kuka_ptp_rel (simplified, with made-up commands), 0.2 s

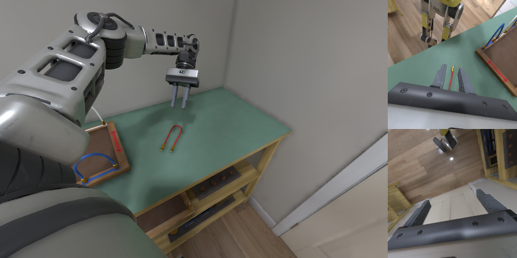R joints -2 135 6 132 -53 64 -110, 300 -291 1054, 0 0 -100, 56 83 0, 110. L joints 109 40 -130 54 -43 115 -152, 432 344 1027, -62 -24 -74, -35 93 0, 29. Torso joints 417. Base. Head 35 41. Camera 108 48 1298, 61 44 -66, 58 -81 0

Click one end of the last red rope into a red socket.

R: PTP_REL {A1 0.08, A2 -0.08, A3 -0.13, A4 -0.01, A5 -0.05, A6 0.02, A7 -0.08}
L: PTP_REL {A1 -0.16, A2 0.17, A3 0.02, A4 0.44, A5 -0.08, A6 -0.42, A7 0.15}
SET_base({forward 0.0, left 0.0, turn_left -0.05})
